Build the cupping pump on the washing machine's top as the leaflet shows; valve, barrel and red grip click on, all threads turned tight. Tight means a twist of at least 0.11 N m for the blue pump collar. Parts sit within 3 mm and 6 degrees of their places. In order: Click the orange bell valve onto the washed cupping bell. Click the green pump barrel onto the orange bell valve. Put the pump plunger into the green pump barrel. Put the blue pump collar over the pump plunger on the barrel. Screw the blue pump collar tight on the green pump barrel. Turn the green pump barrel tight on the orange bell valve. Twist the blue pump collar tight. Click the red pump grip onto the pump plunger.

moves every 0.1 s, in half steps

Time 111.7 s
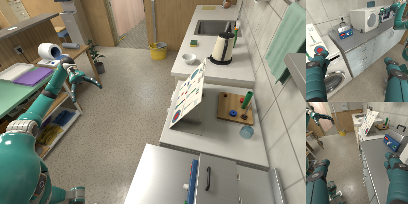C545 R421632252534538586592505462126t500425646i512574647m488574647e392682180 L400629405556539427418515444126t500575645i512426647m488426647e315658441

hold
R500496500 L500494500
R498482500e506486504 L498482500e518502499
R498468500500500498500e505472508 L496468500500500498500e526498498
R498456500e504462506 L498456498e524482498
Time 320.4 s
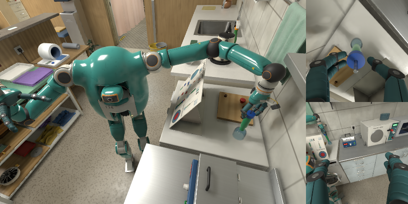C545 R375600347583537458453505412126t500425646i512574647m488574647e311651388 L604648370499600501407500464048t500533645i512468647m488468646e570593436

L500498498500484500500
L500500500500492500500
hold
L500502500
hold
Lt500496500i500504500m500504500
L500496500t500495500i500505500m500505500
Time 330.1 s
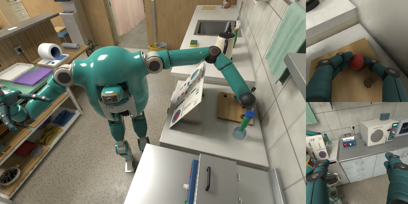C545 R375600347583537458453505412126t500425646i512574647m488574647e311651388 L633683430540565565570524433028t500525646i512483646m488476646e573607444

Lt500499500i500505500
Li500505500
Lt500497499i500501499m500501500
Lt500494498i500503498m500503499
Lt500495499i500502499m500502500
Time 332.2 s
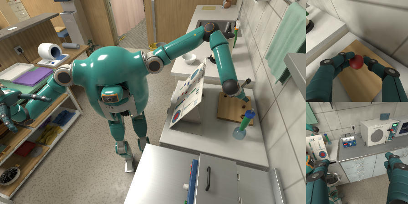C545 R375600347583537458453505412126t500425646i512574647m488574647e311651388 L614655413563565543538523410023t500523645i512487646m488478646e563575448

L465426423500552500500
L471430417500554500500
L479434411500556500500t500493498i500504499m500506499
L489440408500554500500t500494498m500505499
L499448406500554502500i500503499
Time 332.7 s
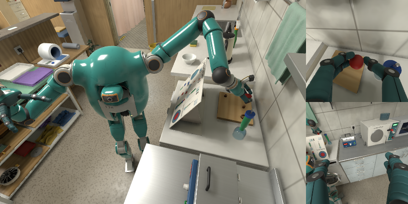C545 R375600347583537458453505412126t500425646i512574647m488574647e311651388 L607636389576565507488524404023t500523645i512486646m488478646e557565452

L507458410498550500500
L509470426498538500500i500504499m500506498
L512486446500524500500t500493498i500505498
L511494464500514500500
L505498484500508500500t500494499i500504499m500505499
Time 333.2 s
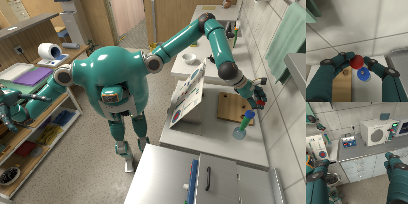C545 R375600347583537458453505412126t500425646i512574647m488574647e311651388 L610630370574566483459523412023t500523645i512487646m488478646e559568451

L502498494i500503499
Lt500494498
L500502500498500500500
hold
hold
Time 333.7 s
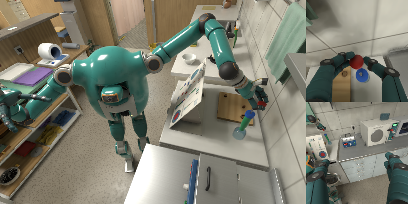C545 R375600347583537458453505412126t500425646i512574647m488574647e311651388 L610630369573565481457523412023t500523645i512486646m488477646e559568451

hold
L496500500
L492500502
L488500502
L488500502
L490500502
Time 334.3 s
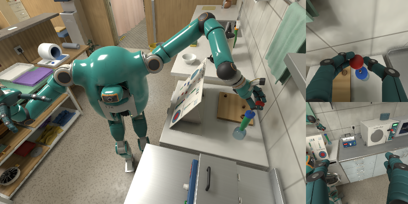C545 R375600347583537458453505412126t500425646i512574647m488574647e311651388 L608630369573565481457523412023t500523645i512486646m488477646e559567451

L490502502502500500500
L490504502
L490504500
L492504502
L492508502
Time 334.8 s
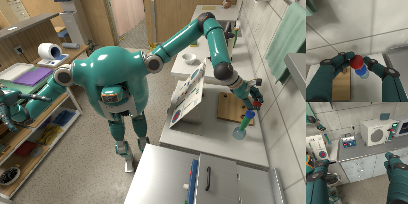C545 R375600347583537458453505412126t500425646i512574647m488574647e311651388 L605630370573565482457523413023t500523645i512486646m488477646e558567451

L494508500
L496510500
L496510500
L498510500
L500510500
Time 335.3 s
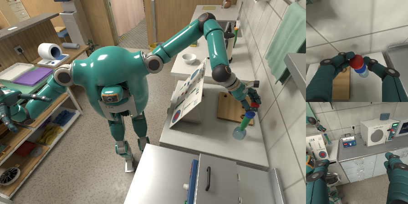C545 R375600347583537458453505412126t500425646i512574647m488574647e311651388 L604633370573565482457523413023t500523645i512486646m488477646e559568451

L500512500
L500512500
L500510500
hold
hold
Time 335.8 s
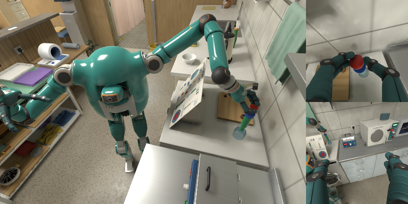C545 R375600347583537458453505412126t500425646i512574647m488574647e311651388 L604635370573565482457523413023t500523645i512486646m488477646e560569450

hold
L500502500t500491497i500507498m500509497
L500508500t500485495i500511496m500514495
L500512500t500484495
L500512500t500484494
L498516502502500500500t500482493i500512495m500516495
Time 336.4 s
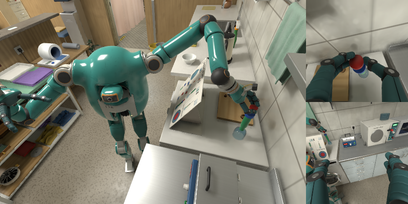C545 R375600347583537458453505412126t500425646i512574647m488574647e311651388 L604636370574565481458524413021t500522645i512487646m488478646e560570450

L500522502t500480492i500514494m500518494
L500522502t500478491i500516493m500520493
L500522502
hold
Lt500478491i500517493m500518495
hold
